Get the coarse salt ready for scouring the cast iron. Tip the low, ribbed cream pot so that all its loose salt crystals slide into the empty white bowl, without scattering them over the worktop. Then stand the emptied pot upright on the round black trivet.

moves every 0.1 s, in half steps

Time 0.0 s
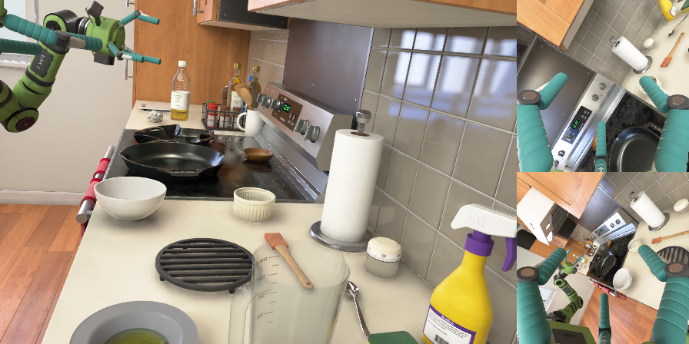C517 R450499375550508586579536451102e390547291 L444509504598511482479543412102e350559528

hold
L502498502496498501500
L507494507489494502500
L517490516476488506500
L530486524463482511500
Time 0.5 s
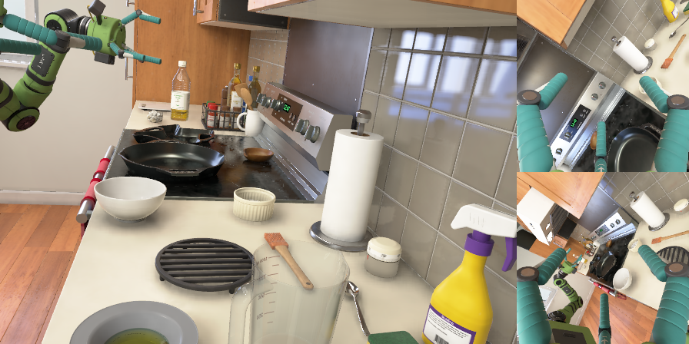C517 R449499375550508586579536450102e390547291 L445508505598511484481539410102e351558529

L542492527450476515500
L546502525444470517500
L547516518439468518500
L546526513437468518500
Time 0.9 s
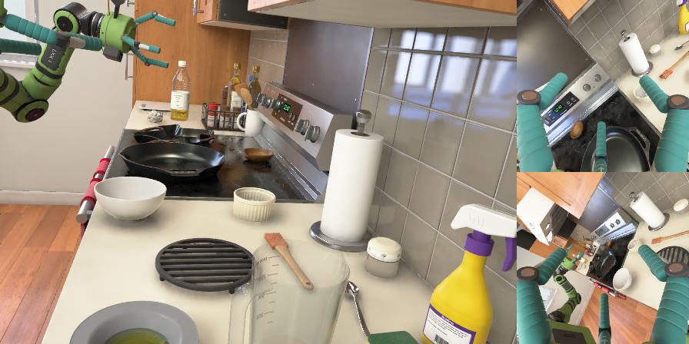C517 R450499375550509586579536450102e390547291 L451508508598516493491514401102e356552532

L546532507437468518500
L546538505438468516500
L546542503437468518500
L547546501437468518500
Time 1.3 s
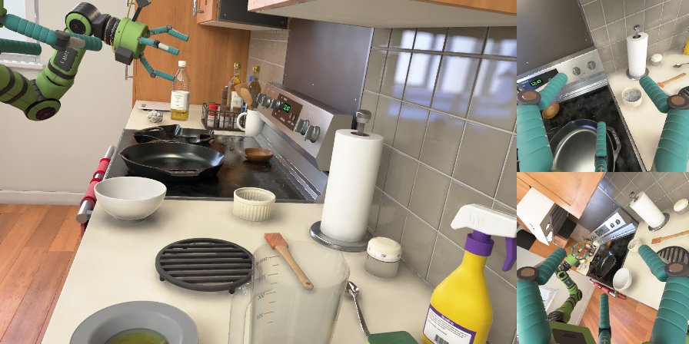C517 R450499375550509586579536450102e390547291 L459514510596526504511476403102e365551532

L547550501437468518500
L549552500437468518496
L549556500437468518500
L549556498437468518488
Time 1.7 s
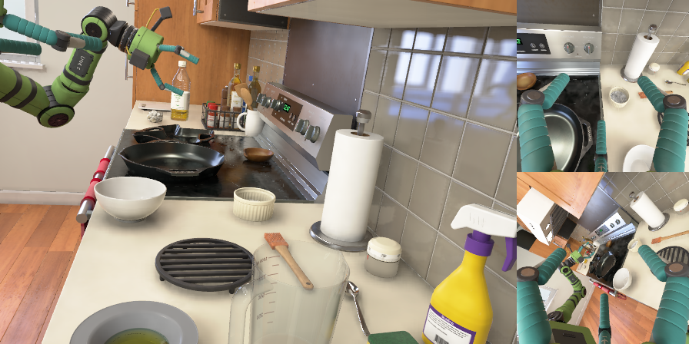C517 R450499375550509586579536450102e390547291 L467522510592538509530447421098e376554527

L550560496439468518500
L550562494439468518487
L552566494439468518500
L555570492437468518486
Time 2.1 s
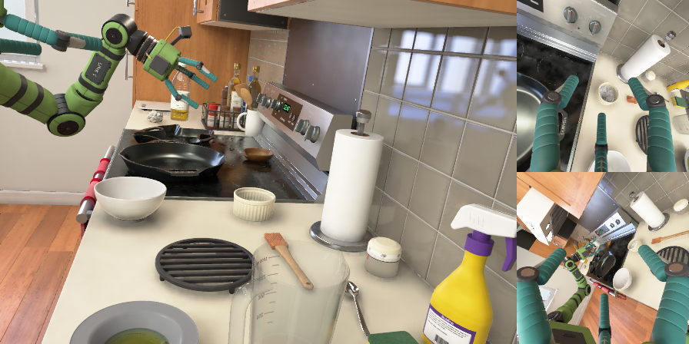C517 R450499375550509586579536450102e390547291 L475531509586551510548428449077e386557520

L556574493437468518500
L559578491437468518488
L561586490439468518500
L565590489439468518496
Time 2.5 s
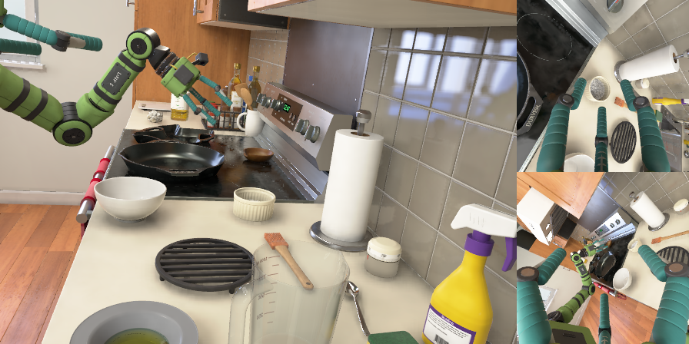C517 R450499375550509586579536450102e390547291 L484543508579562505562423485055e394561512

L570600487440468517500
L574608486440468517500
L575612484444470515500
L570610485451474513500
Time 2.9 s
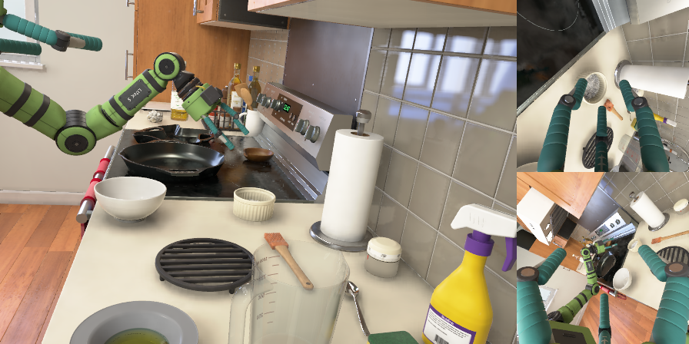C517 R450499374550509586579536450102e390547291 L494557507573568497568429517052e400563503

L558592487464482509500
L540570492476488506500
L523542496487492504500
L510520500
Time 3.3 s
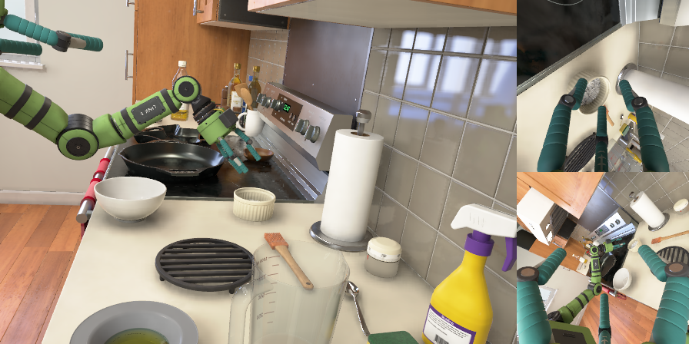C517 R450499375550509586579536450102e390547291 L504573504569571489569439539052e403564498

hold
hold
hold
L509514498
L515528497500500500497
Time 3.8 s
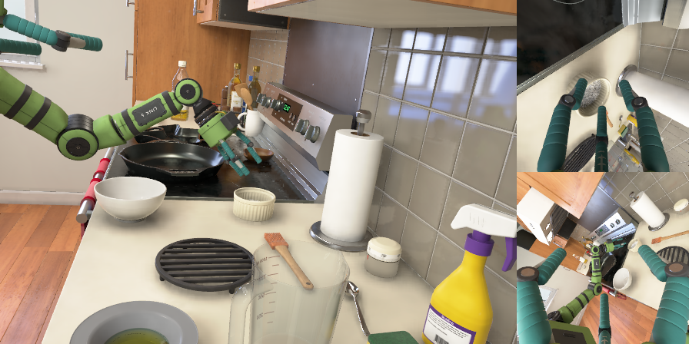C517 R450499375550509586579536450102e390547291 L504574504569571490568439540052e403564498

L525548495
L532558494500500500487
L534564493
L532562492
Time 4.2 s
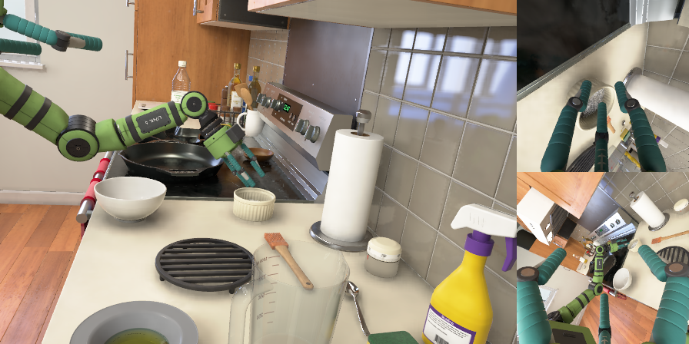C517 R450499375550508586579536450102e390547291 L508581504569571489569439540039e405564496

L525550495
L519536498500500498479
L511520498
Le499498504
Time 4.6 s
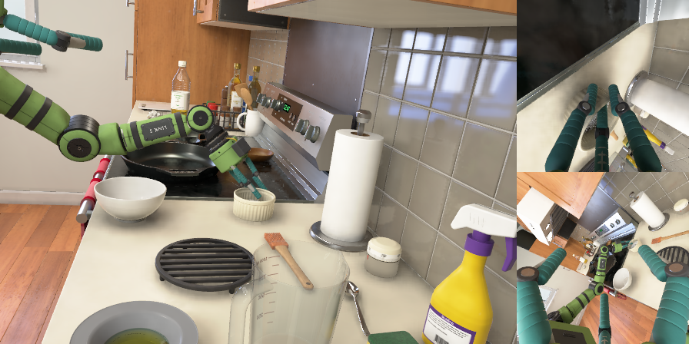C517 R450499375550509586579536450102e390547291 L512589503569571489568439540018e406563494

L501502496
hold
hold
L500500500500500500482
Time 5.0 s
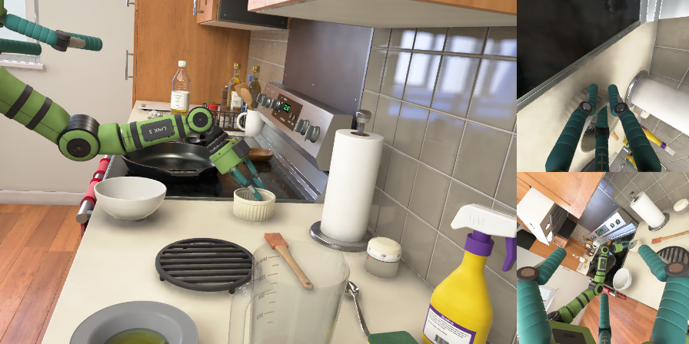C517 R450499375550509586579536450102e390547291 L512589502570571489568439540018e406563494

hold
hold
hold
hold
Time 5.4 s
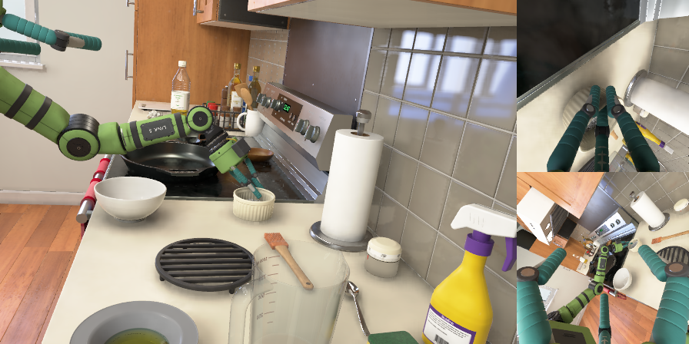C517 R449499375550508586579536450102e390547291 L512588502570571489568439540010e406563494

hold
hold
hold
hold
L500490502
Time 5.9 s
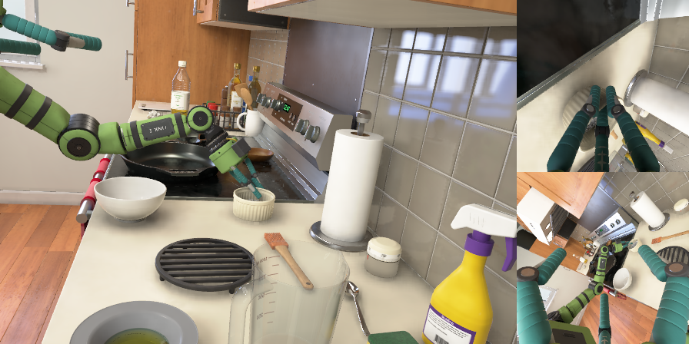C517 R449499374550508586579536450102e390547291 L512589502569571488569440541010e406563494

L498472502
L486442499505502497500
L473410495505506493500
L447390489508512489500
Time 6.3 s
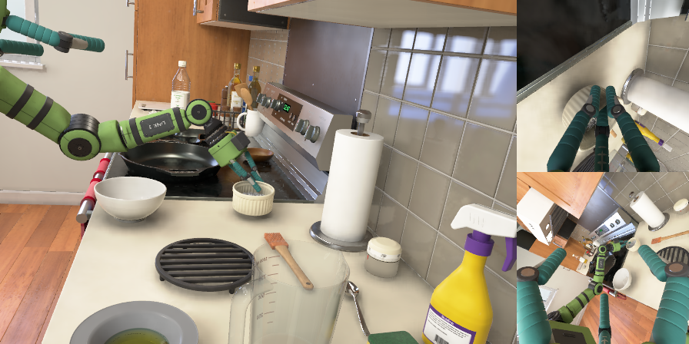C517 R450500375550509586579536450102e390547291 L511582502570571490568438538010e405563496

L428390484513518484500
L408404480516524481500
L397418475518526479500
L388434470521528478500
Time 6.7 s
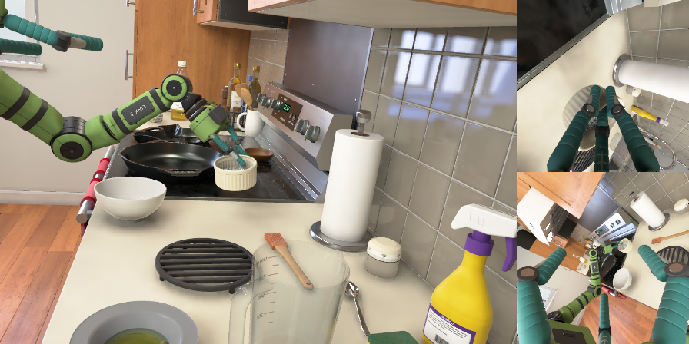C517 R450499375550509586579536451102e390547291 L498567500575565488565429526010e397567502

L381446464523530478500
L376460459523530476500
L374472455523532476500
L379488451523532476500
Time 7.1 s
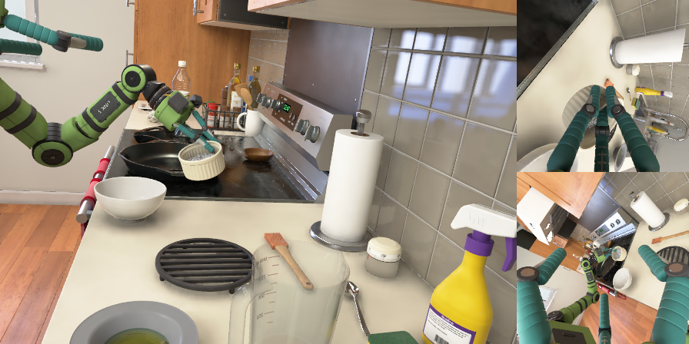C517 R450499375550508586579536451102e390547291 L479559494581557484558419506010e381574508

L387498451523532476500e386538510
L409506457518526479500
L435506467513520484500
L463504480
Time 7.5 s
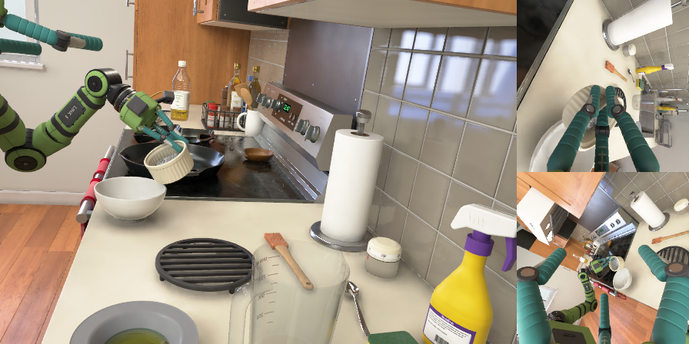C517 R450499375550508586579536451102e390547291 L465560488584550478549413490010e365579509

hold
L495502497502502498500
hold
hold
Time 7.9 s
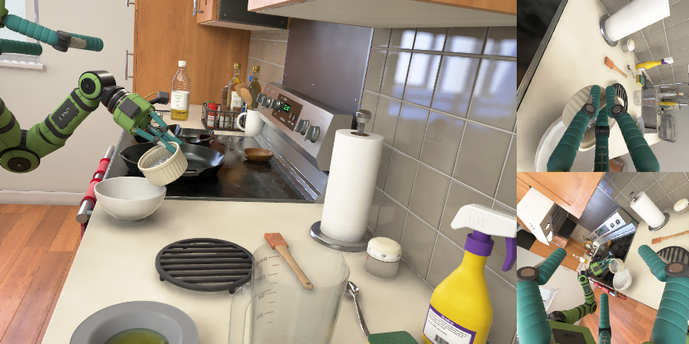C517 R450499375550509586579536451102e390547291 L462560486584548476546412486010e363580509

L498498500498500500500
hold
hold
hold
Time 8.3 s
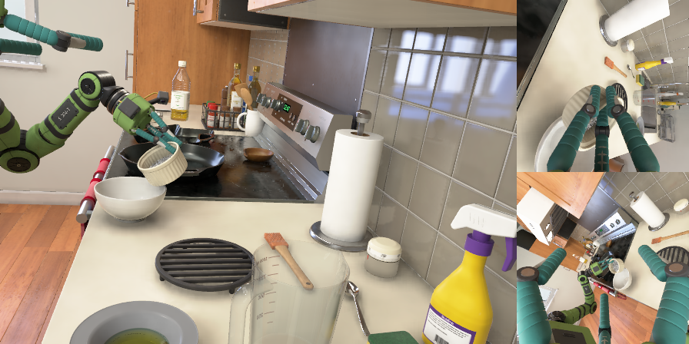C517 R450499375550509586579536450102e390547291 L462560486584548476546412486010e362580508

L499494496503504495500
L500490492510510490500
L497484485518516481500
L495480483524522474500
